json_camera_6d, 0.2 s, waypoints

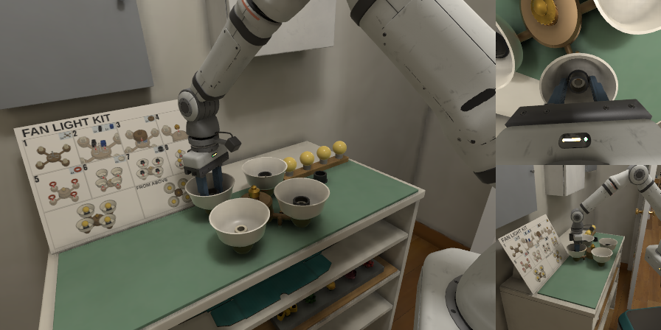R -89 69 702, 7 90 42, -51 40 -76, 44. Base. Camera 429, -7 -90 -43
{"arm": {"position": [-0.089, 0.069, 0.702], "rotation": [0.854, 0.162, -0.494, -0.515, 0.399, -0.759], "gripper": 0.044}, "base": [0.000, 0.000, 0.000]}

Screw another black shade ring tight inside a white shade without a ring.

{"arm": {"position": [-0.089, 0.069, 0.702], "rotation": [0.996, -0.046, -0.081, -0.053, 0.429, -0.901], "gripper": 0.044}, "base": [0.000, 0.000, 0.000]}
